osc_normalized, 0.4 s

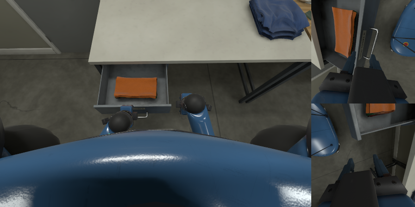R 341 -141 851, 34 0 -94, 94 0 34, 59. L 302 128 841, 46 0 -89, -89 0 -46, 44. Base. Head 0 69. Camera 85 -2 1525, 36 0 -93, 0 -100 0

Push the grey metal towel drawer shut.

[0.000, 0.000, 0.000, 0.000, 0.000, 0.000, -0.26, -0.095, 0.011, -0.200, 0.005, -0.130, 0.003, 0.26, -0.002, -0.002, 0.000, 0.000, 0.000]
